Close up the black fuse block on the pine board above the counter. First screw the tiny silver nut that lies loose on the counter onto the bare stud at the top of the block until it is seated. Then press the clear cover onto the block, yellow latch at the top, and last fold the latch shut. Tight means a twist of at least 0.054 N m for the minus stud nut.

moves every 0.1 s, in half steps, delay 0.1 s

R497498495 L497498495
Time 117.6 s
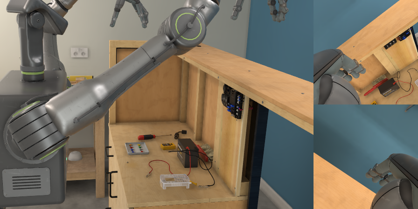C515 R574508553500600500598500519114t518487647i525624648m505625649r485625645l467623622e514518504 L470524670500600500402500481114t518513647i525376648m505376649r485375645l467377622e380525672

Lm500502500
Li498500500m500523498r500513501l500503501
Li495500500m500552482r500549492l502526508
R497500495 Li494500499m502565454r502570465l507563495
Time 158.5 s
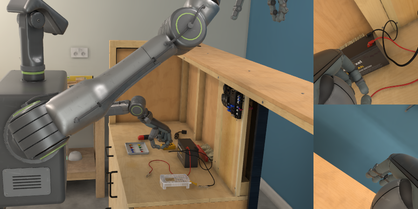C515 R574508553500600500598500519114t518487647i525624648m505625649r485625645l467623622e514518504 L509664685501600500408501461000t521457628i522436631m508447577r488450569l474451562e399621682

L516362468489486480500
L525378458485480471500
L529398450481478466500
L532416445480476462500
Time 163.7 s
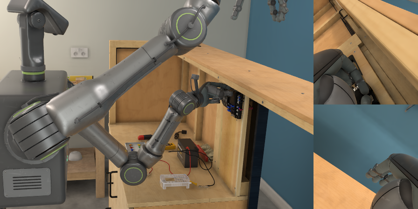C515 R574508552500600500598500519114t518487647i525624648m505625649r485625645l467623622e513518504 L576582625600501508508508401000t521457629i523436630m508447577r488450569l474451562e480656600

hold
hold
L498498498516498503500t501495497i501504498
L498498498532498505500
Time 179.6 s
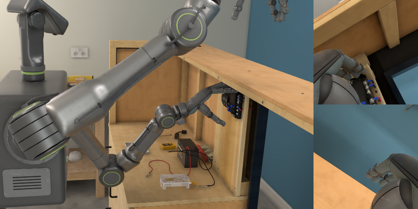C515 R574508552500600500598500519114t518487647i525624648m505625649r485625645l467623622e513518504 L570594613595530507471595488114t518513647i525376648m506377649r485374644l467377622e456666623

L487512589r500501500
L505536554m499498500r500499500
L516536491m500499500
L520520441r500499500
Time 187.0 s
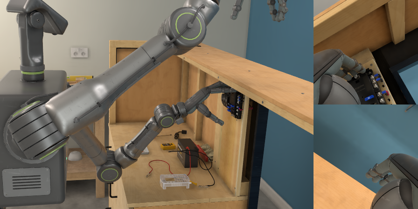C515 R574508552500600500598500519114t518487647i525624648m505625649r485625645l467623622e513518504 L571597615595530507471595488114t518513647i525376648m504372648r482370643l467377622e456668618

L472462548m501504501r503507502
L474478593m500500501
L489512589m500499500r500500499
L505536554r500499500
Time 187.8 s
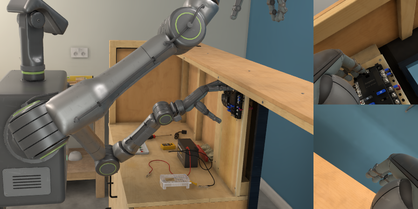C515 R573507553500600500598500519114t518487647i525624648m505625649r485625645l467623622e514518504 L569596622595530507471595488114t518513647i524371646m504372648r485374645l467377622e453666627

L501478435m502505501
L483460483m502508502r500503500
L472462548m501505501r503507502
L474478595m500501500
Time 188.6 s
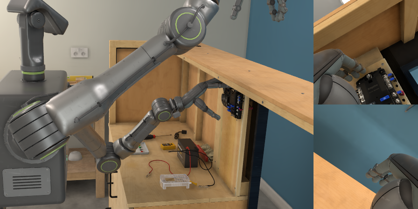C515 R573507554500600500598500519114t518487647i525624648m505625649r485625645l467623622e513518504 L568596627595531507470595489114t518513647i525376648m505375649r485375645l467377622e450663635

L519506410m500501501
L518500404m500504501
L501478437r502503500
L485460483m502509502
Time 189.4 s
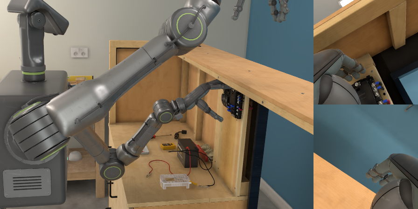C515 R574508552500600500598500519114t518487647i525624648m505625649r485625645l467623622e513518504 L568592621595531507470595489114t518513647i525376648m505377649r486376645l467377622e452662635

L514536490
L520520441
L519506410m500501501
L518500404m500503501
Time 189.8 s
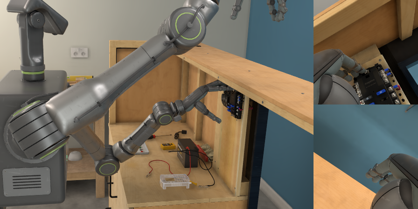C515 R573507553500600500598500519114t518487647i525624648m505625649r485625645l467623622e514518504 L569597622595530507471595488114t518513647i524372647m505373648r485375645l467377622e452666627

R499500496 L502478438m502505502
L484460485m502508502
L474462548m501505501r503506502
L474478593m501500500
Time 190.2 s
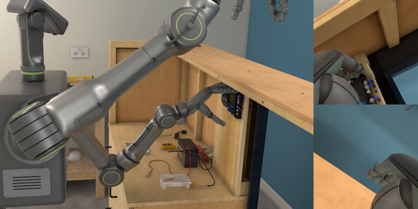C515 R574508552500600500598500519114t518487647i525624648m505625649r485625645l467623622e513518504 L570594613595531507470595488114t518513647i525376648m505376650r485374645l467377622e456666623

L487512589m500499499r500501500
R494498497 L503536553m500498499
L514536490r500499499
L520520441
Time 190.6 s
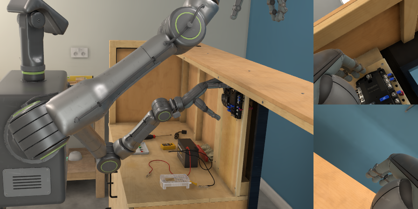C515 R573507554500600500598500519114t518487647i525624648m505625649r485625645l467623622e513518504 L568596627595531507470595489114t518513647i525376648m505376649r485375645l467377622e450663635

L519506410m500501501
R499502494 L518500404m500503501
L502478438m502505502
L484460485m502508501r500502501
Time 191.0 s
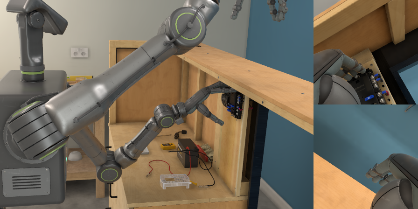C515 R574508552500600500598500519114t518487647i525624648m505625649r485625645l467623622e514518504 L571597614595530507471595488114t518513647i525376648m504372648r483371643l467377622e456668618

R496498499 L476462549m501504501r502505502
L472474593m501500500r500501501
L479490586m500499500
R494498497 L487496553
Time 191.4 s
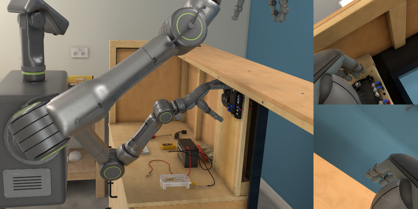C515 R574508553500600500598500519114t518487647i525624648m505625649r485625645l467623622e513518504 L568592621595531507470595489114t518513647i525376648m505377650r485375645l467377622e452661635

hold
L500498498
hold
hold
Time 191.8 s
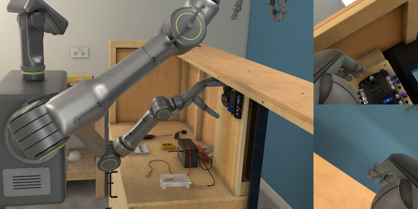C515 R574508552500600500598500519114t518487647i525624648m505625649r485625645l467623622e514518504 L567592626595531507470595489114t518513647i525376648m505376649r485375645l467377622e451660638

hold
hold
hold
hold
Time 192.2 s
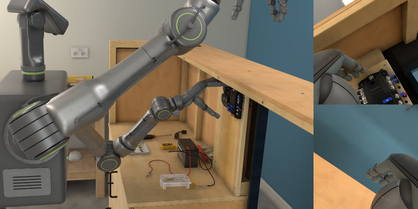C515 R574508553500600500598500519114t518487647i525624648m505625649r485625645l467623622e513518504 L567592626595531507470595489114t518513647i525376648m505376649r485375645l467377622e450660638

hold
hold
R494498497
R494498497
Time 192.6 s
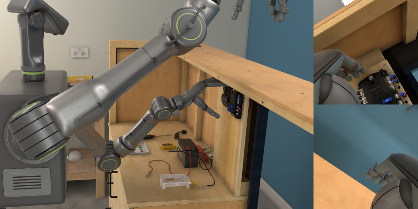C515 R574508552500600500598500519114t518487647i525624648m505625649r485625645l467623622e513518504 L567592626595531507470595489114t518513647i525376648m505376649r485375645l467377622e451660638

hold
hold
hold
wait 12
L506518499
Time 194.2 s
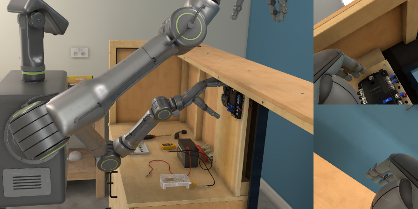C515 R574508553500600500598500519114t518487647i525624648m505625649r485625645l467623622e513518504 L567592626595531507470595489114t518513647i525376648m505376649r485375645l467377622e451660638

L513536494
L519536471
L518520442
L518508418m500501500
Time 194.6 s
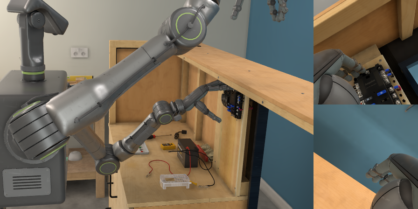C515 R573507553500600500598500519114t518487647i525624648m505625649r485625645l467623622e513518504 L569596623595530507471595489114t518513647i524371647m505373649r485375645l467377622e451664631

L517502410
L508486428i500503501m502505501
L495472459m502509502r501503500
L480466509i499500500m501505501r504507502
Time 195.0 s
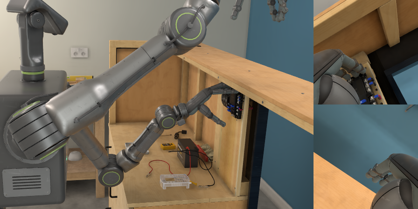C515 R574508552500600500598500519114t518487647i525624648m505625649r485625645l467623622e513518504 L571595612595531507470595488114t518513647i525377649m505375649r485373644l467377622e457668617

L473470552i500499500m500502501
L477486585m500499500r500501500
L488502593r499499500
L501520565m500498499
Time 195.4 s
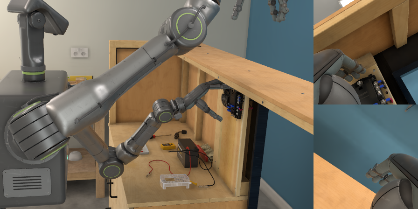C515 R573508553500600500598500519114t518487647i525624648m505625649r485625645l467623622e513518504 L568593622595531507470595489114t518513647i525377649m505376650r486376645l467377622e453662633

R499500492 L508530524
L513528472
L515514436
L514506415
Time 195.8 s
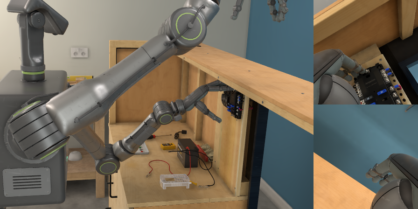C515 R574508553500600500598500519114t518487647i525624648m505625649r485625645l467623622e514518504 L569596624595530507471595488114t518513647i522371646m505373648r485375645l467377622e451664631

R497500495 L515502409i503505502m500503501
L508486428i501502501m502505502
L495472459m502509502r501503500
L482466509r503506501
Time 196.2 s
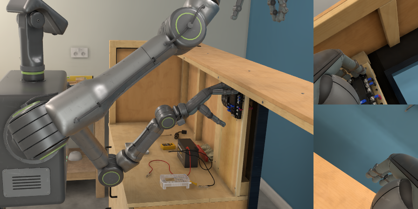C515 R574508552500600500598500519114t518487647i525624648m505625649r485625645l467623622e513518504 L571595612595530507470595488114t518513647i525377649m505375649r485373644l467377622e457668617

L473470552m500502500
L477486585i500499500m500498500r500500501
R492498499 L488502593r500499500
L501520565
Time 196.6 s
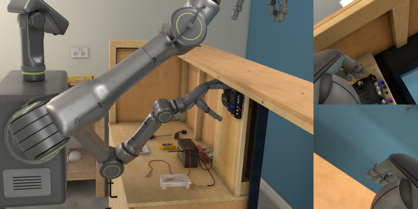C515 R573508553500600500598500519114t518487647i525624648m505625649r485625645l467623622e513518504 L568593623595531507470595489114t518513647i525377649m505376650r485375645l467377622e453662633

R499500492 L508532524
L513528472
L515516436
L516506416i501500500m500502500
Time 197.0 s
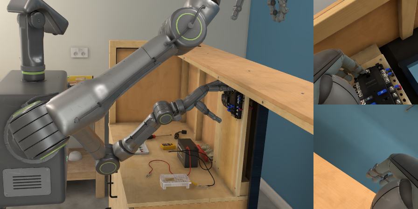C515 R574508553500600500598500519114t518487647i525624648m505625649r485625645l467623622e514518504 L569596624595530507471595488114t518513647i522372647m505373649r485375645l467377622e451664631

L518502408
L508486428i501501500m502505500
R499500496 L495474459i501500500m502509501r500502501
L482468509
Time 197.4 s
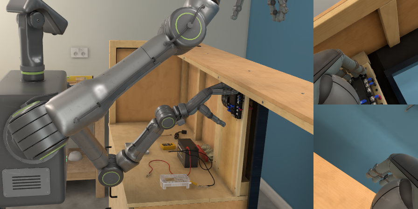C515 R574508552500600500598500519114t518487647i525624648m505625649r485625645l467623622e513518504 L571595612595530507471595488114t518513647i525380650m505376649r485374644l467377622e457668617

R494498501 L473470552i500496499m500502501
L477484585m500498500
R494498499 L489502591
L501520565
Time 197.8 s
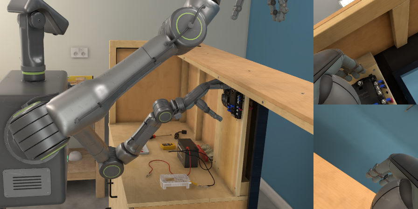C515 R573508553500600500598500519114t518487647i525624648m505625649r485625645l467623622e513518504 L568593623595531507470595489114t518513647i525376648m505376649r485375645l467377622e453662633

L508532524
R500500490 L513528474
L515516436
L514506415
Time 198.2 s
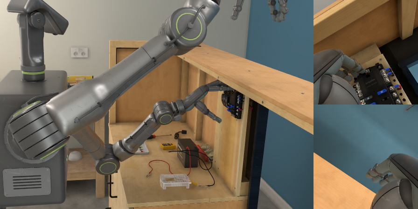C515 R574508553500600500598500519114t518487647i525624648m505625649r485625645l467623622e514518504 L569596623595530507471595489114t518513647i524371646m504373648r485375645l467377622e451664631

L515502409i502506502m500503501
L506484426m502506501
L497472457m502509502r501503500
R499500496 L483466507i500499500m501505501r503504501
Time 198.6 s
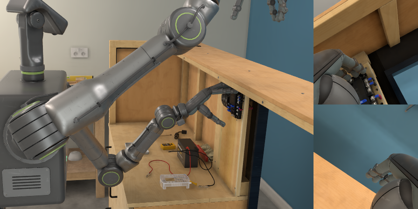C515 R574508552500600500598500519114t518487647i525624648m505625649r485625645l467623622e513518504 L571595612595530507471595488114t518513647i526377648m505376649r485374645l467377622e457668617

L475470553m501501501
L477486587m500499500r500499500
L488502593m500498500
R494498497 L501520565
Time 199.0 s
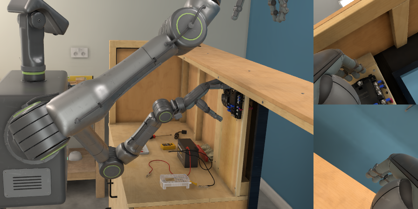C515 R574508553500600500598500519114t518487647i525624648m505625649r485625645l467623622e513518504 L568593623595531507470595489114t518513647i526376648m505376649r485375645l467377622e453662633

L508532524
L513528472
L515516436
L516506416
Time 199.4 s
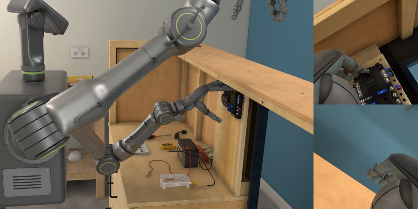C515 R574508553500600500598500519114t518487647i525624648m505625649r485625645l467623622e514518504 L569596623595530507471595489114t518513647i523372647m505372649r485375645l467377622e451664631

L517502410i502505502
L506486428m502506501r501503501
R499500496 L495472459m502509501
L481466507r502505502
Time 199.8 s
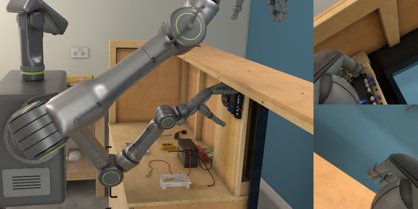C515 R574508552500600500598500519114t518487647i525624648m505625649r485625645l467623622e513518504 L571596612595530507470595488114t518513647i525376649m505375649r485374644l467377622e457668617

L473470552i500499500
L477486585m500499500
R494498499 L488502593m499498500r500499499
L501520565
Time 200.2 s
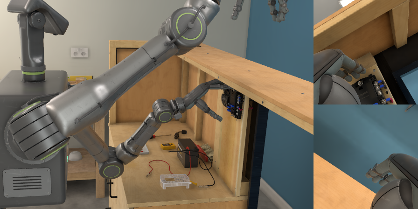C515 R573508553500600500598500519114t518487647i525624648m505625649r485625645l467623622e513518504 L568593622595531507470595489114t518513647i525377649m505377649r485375645l467377622e453662633

R499500492 L510532524
L515528472
L515516436
L516506416
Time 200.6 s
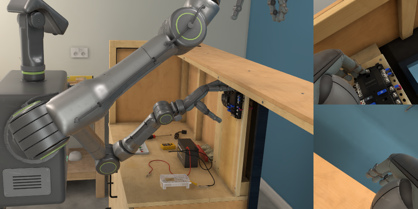C515 R574508553500600500598500519114t518487647i525624648m505625649r485625645l467623622e514518504 L569596623595530507471595489114t518513647i523372647m504373648r485374644l467377622e451664631

L517502410i502504502m501503501
L508486428m503505501r501502501
L497474459m503508502r501502501
L482468509m502505501r502505502
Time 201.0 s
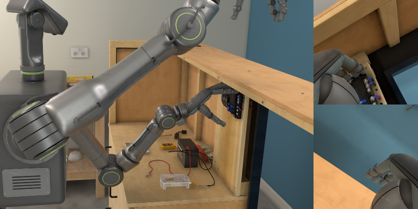C515 R574508552500600500598500519114t518487647i525624648m505625649r485625645l467623622e513518504 L571596612595530507470595488114t518513647i525377649m505375649r485373644l467377622e457668617

R494498499 L473470552i500499500m501502501r500502501
L477484585m499499500
L486498593r500499500
L496504570m499498499
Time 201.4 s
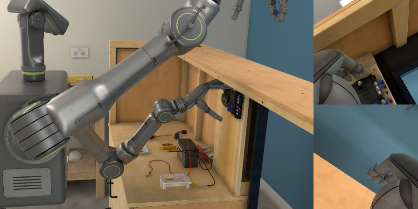C515 R573507553500600500598500519114t518487647i525624648m505625649r485625645l467623622e513518504 L568592623595531507470595489114t518513647i525377649m505376650r485375645l467377622e453662633

hold
hold
hold
hold
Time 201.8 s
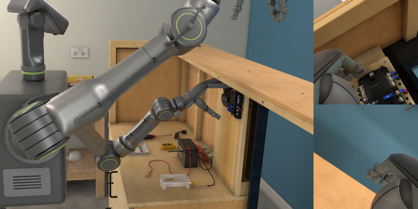C515 R574508552500600500598500519114t518487647i525624648m505625649r485625645l467623622e514518504 L569593627595531507470595489114t518513647i525377649m505375649r485375645l467377622e450660638

hold
hold
hold
L501496496
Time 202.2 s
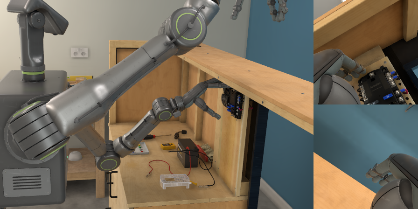C515 R574508553500600500598500519114t518487647i525624648m505625649r485625645l467623622e513518504 L568593628595531507470595489114t518513647i525377649m505375649r485375645l467377622e450660638

L501496494
hold
hold
L498498498
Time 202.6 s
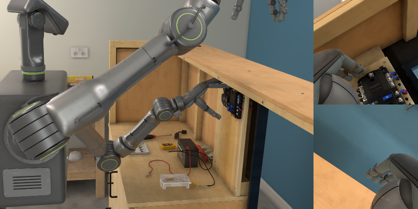C515 R574508553500600500598500519114t518487647i525624648m505625649r485625645l467623622e513518504 L569593627595531507470595489114t518513647i525377649m505375649r485375645l467377622e450660638

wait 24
L501512494
L504526487
L508526463
L513514435
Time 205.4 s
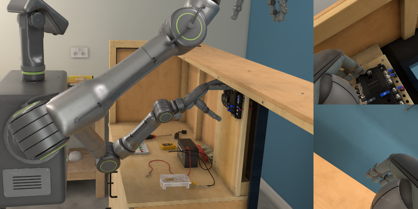C515 R574508553500600500598500519114t518487647i525624648m505625649r485625645l467623622e513518504 L569596626595531507470595489114t518513647i524375648m504374649r485375645l467377622e450663635

L514504415
L518500408500500500500m500503501
R501500492 L508486426m502504501
L497472459i501501500m502508502r500502500
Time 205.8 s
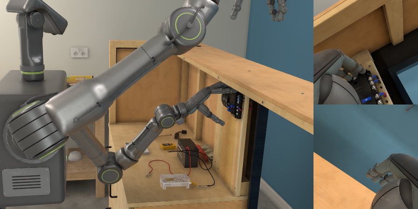C515 R574508552500600500598500519114t518487647i525624648m505625649r485625645l467623622e514518504 L571596613595529508472595488114t518513647i525377649m504373649r484371644l467377622e456668618

L482466509i500499500m501504501r502505501
L473468554m500501500r500501500
R491498503 L477486587m500499500
L488502593
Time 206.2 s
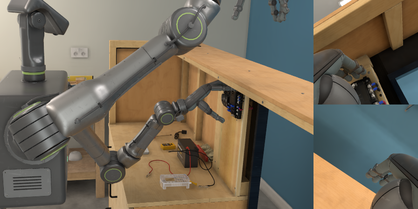C515 R574508553500600500598500519114t518487647i525624648m505625649r485625645l467623622e513518504 L569592618595530507471595488114t518513647i525378649m505377649r485375645l467377622e455664628

L501520565
L510534524
L513528472
L515516436
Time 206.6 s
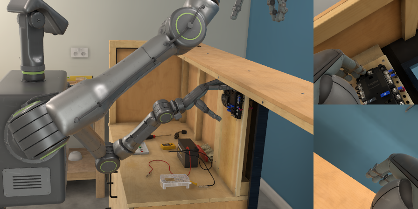C515 R574508553500600500598500519114t518487647i525624648m505625649r485625645l467623622e514518504 L570596626595530507471595489114t518513647i524376648m505374649r485375645l467377622e450663634

L515506413m500501500
L517502410
L508486428m502504500
L495472459i501500500m502508501
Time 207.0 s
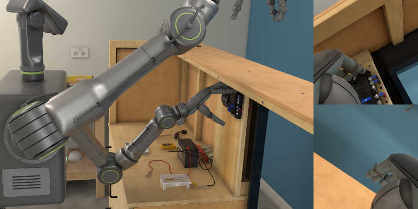C515 R573508553500600500598500519114t518487647i525624648m505625649r485625645l467623622e514518504 L571597615595529508472595488114t518513647i525377649m504372648r484372644l467377622e455667621

R496500497 L482466509m501504501r503505501
L473468552i500498499m500501500r501502501
L477486585m500499500
R494498501 L488502593m500498500r500499500
